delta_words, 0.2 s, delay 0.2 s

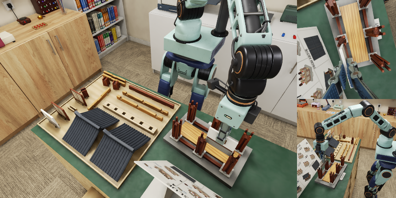R 199 501 302, 0 100 1, 66 -1 75, 5. Base. Camera 691, -4 72 69, 100 6 0

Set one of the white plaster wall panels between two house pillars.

R down 10 close 4 B500500500
